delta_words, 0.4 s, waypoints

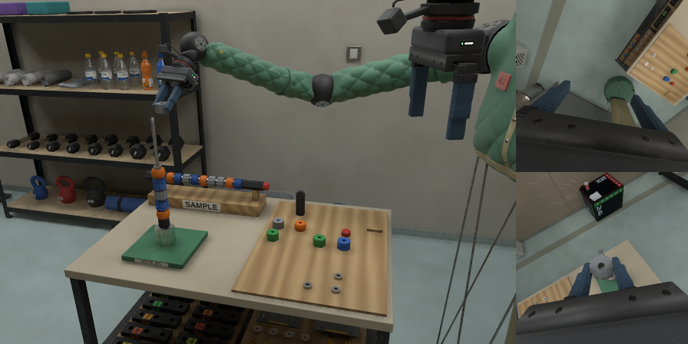R -278 273 1209, -41 70 -58, -82 0 58, 37. L 245 160 589, 0 100 0, -7 0 100, 110. Base. Camera 1503, -1 37 93, 100 2 0

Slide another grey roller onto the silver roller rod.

R left 24 down 6 near 35 close 10 L down 1 near 1 tipaway 0 B500500500
